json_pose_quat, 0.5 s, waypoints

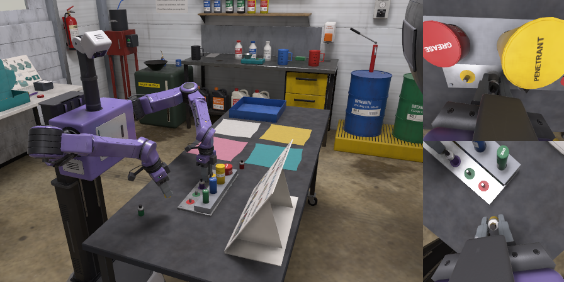R 429 -100 103, 21 26 -94, 78 -63 0, 23. L 480 173 32, 0 -1 -100, -15 -99 1, 23. Base. Camera 1033 -1098 817, -35 85 -40, 93 37 -2
{"right": {"position": [0.429, -0.100, 0.103], "rotation": [0.074, -0.889, -0.424, -0.156], "gripper": 0.023}, "left": {"position": [0.480, 0.173, 0.032], "rotation": [0.003, 0.997, -0.077, 0.002], "gripper": 0.023}, "base": [0.000, 0.000, 0.000]}

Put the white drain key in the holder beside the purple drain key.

{"right": {"gripper": 0.000}, "left": {"position": [0.480, 0.174, 0.030], "gripper": 0.000}}
